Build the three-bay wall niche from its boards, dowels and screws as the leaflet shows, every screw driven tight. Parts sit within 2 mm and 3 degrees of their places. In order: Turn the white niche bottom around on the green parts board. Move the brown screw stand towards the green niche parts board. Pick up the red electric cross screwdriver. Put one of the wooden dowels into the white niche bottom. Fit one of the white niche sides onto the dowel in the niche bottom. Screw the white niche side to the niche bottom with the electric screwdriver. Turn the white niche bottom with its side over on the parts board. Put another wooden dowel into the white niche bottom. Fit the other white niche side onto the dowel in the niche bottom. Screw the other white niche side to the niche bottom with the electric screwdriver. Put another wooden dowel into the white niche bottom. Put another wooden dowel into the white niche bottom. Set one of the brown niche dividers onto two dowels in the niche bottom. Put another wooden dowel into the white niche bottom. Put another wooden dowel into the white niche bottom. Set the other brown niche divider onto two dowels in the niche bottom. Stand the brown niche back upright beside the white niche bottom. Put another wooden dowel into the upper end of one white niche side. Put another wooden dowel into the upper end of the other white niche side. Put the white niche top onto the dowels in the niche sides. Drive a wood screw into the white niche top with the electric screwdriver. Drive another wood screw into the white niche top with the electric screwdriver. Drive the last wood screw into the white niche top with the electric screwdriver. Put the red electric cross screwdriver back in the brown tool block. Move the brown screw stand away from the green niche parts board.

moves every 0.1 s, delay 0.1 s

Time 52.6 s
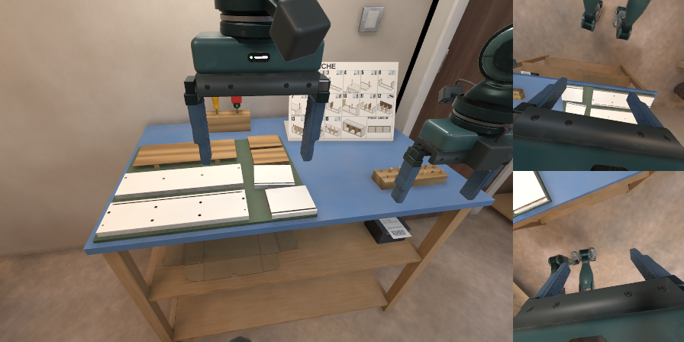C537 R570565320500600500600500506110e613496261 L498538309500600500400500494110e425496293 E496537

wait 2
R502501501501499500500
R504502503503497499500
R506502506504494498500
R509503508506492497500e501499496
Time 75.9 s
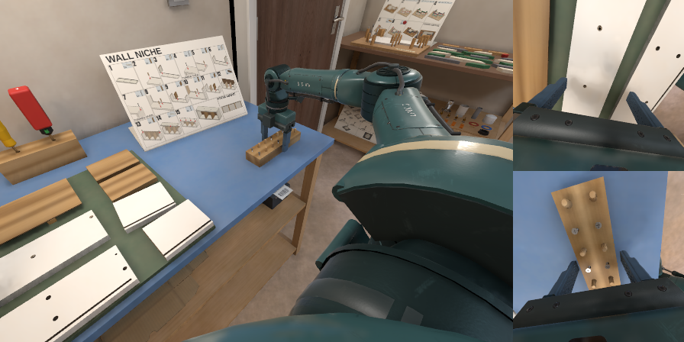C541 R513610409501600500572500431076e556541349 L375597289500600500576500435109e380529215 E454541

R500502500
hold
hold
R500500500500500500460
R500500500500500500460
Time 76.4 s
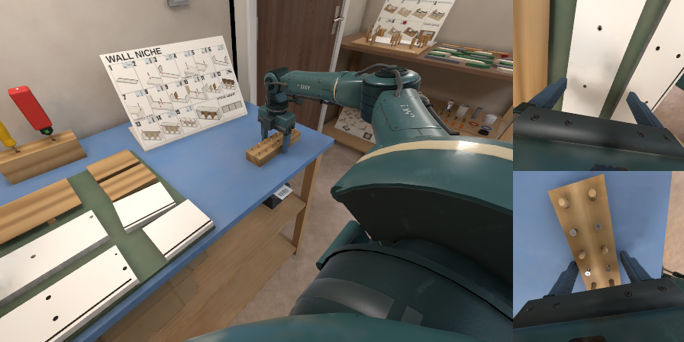C541 R513611409501600500572500431074e555541349 L375597289500600500576500435109e380529215 E454541

R500500500500500500460
R500500500500500500460
R500500500500500500490
R500500500500500500490
R500500500500500500490
hold
R500498500
R500490500
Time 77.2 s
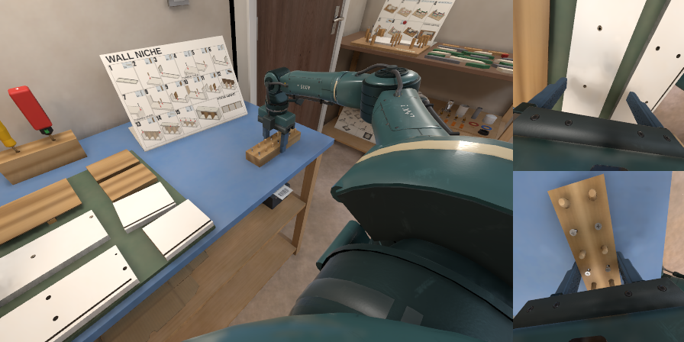C541 R513611409501600500572500431060e555541349 L375597289500600500576500435109e380529215 E454541

R499479500
R499469500
R500466500
R501478500
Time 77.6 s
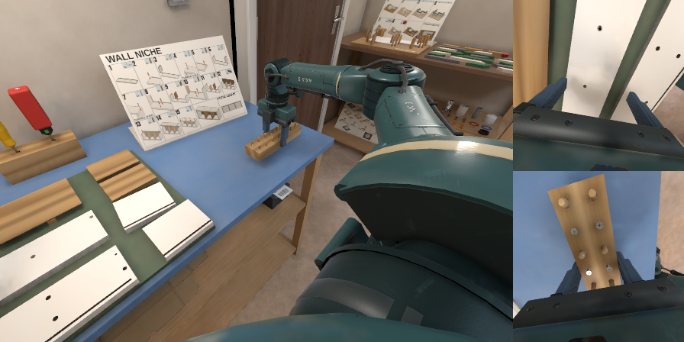C541 R512604409501600500572500431060e556539349 L375597289500600500576500435109e380529215 E454541

R500492500
hold
hold
R500498500
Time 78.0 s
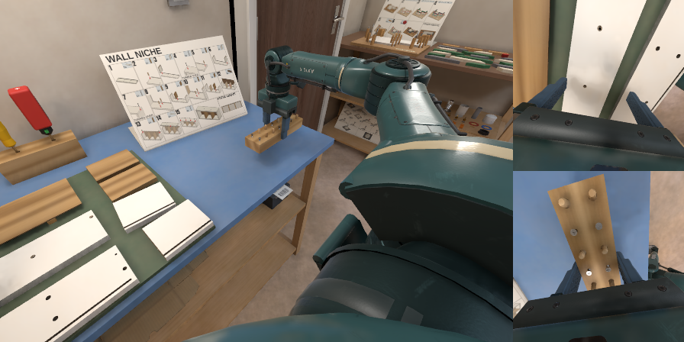C541 R512598409501600500572500431060e557538348 L375597289500600500576500435109e380529215 E454541

R500494500e500493500 L500496500e500496500
R500487500e500485500 L500488500e500488500
R500480499e500479500 L500480500e500480500
R500474499e500476500 L500474500e500476500
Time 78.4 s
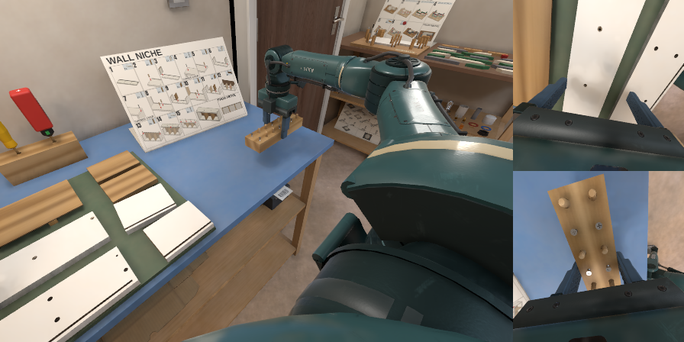C541 R513598409501600500572499431060e557536348 L375596289500600500576500435109e380527215 E454541

R500470500e500476500 L500472500e500475499
R500472500e500476500 L500474500e500476499
R500477500e499477500 L500477499e500477500
R500479500e499479500 L500480499e500479500
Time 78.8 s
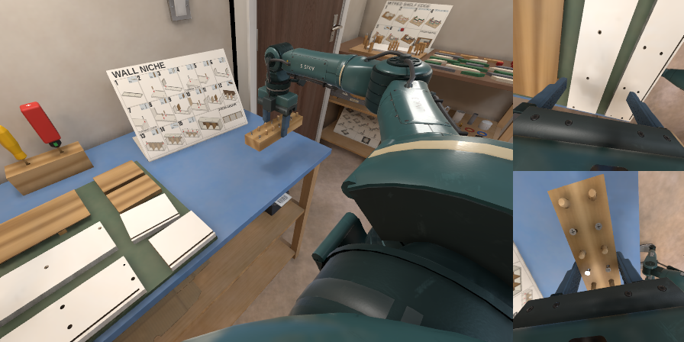C541 R512597409501600500572500431060e557537348 L375595289500600501576500435109e380528214 E454541

R500479500e500480500 L500481500e500480500
R500484499e500481500 L500485500e500482501
R500492499e499487500 L500492500e500489501
R500497500
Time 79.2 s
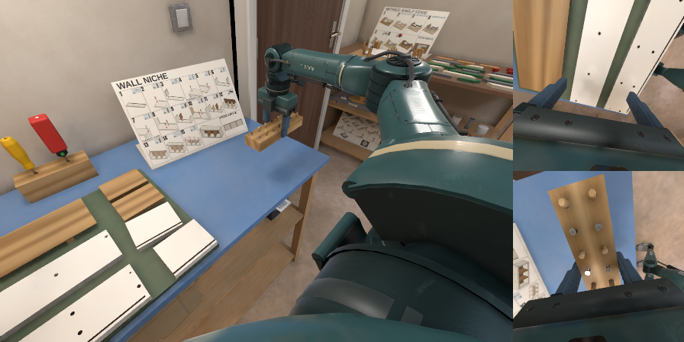C541 R513597409501600500572500431060e557537348 L375595289500600501576500435109e380528215 E454541

hold
hold
hold
R497492497500507499500
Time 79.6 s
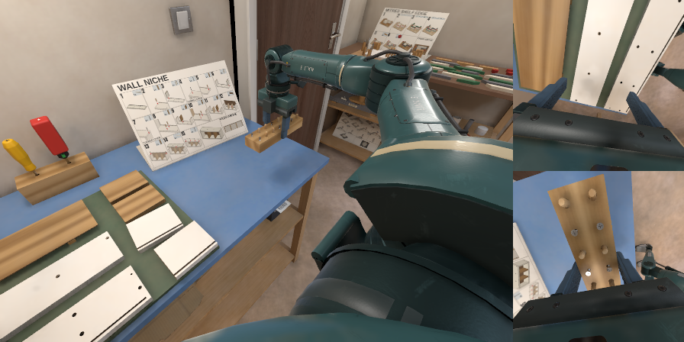C541 R513598409501600500572499431060e557536348 L375596289500600500576500435109e380528215 E454541

R492486492501515499500
R482486484502522499500
R475492476501527498500
R468498471501529499500
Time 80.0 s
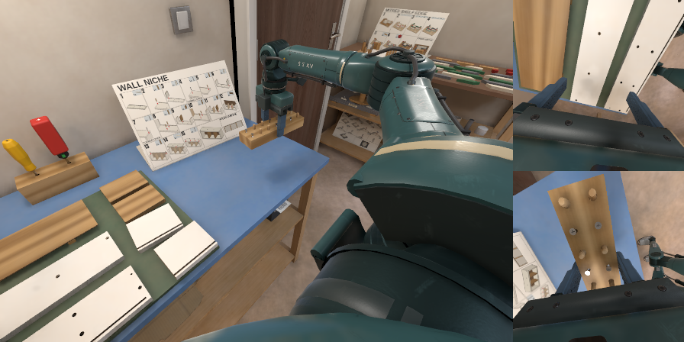C541 R507594404503600502553500415060e557535348 L375596289500600500576500435109e380528215 E454541

R465503469501530500500
R464508467501531500500
R463512466501531500500
R462517465501531501500
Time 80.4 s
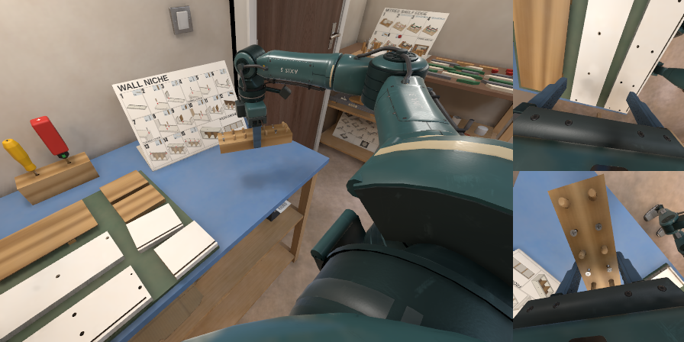C541 R492596390505600502510502400060e552536350 L375596289500600500576500435109e380528215 E454541

R462520465501531502500
R463525466501531502500
R465529468500530502500e475508504
R469536471499529502500e475509503
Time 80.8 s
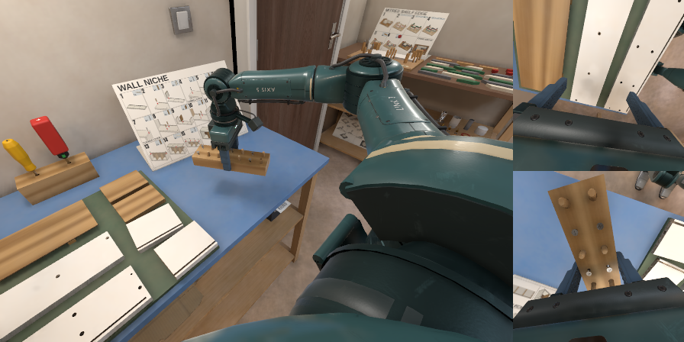C541 R478604377504600502470504405060e546538351 L375596289500600500576500435109e380528215 E454541

R474539476499527503500
R484538484499522502500
R491531491499515502500
R497517497500508501500
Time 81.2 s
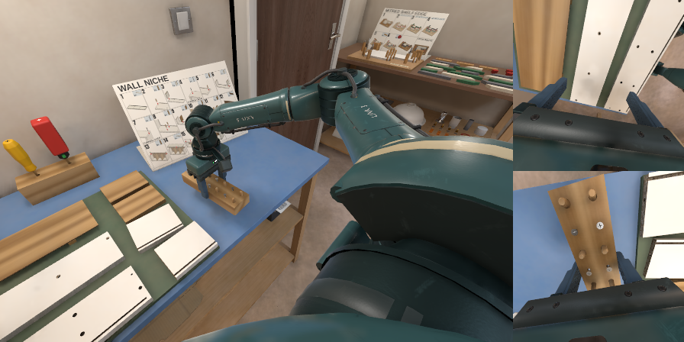C541 R467621367502600500436501423060e537544352 L375596289500600500576500435109e380528215 E454541

hold
R500499501500500500500
hold
hold
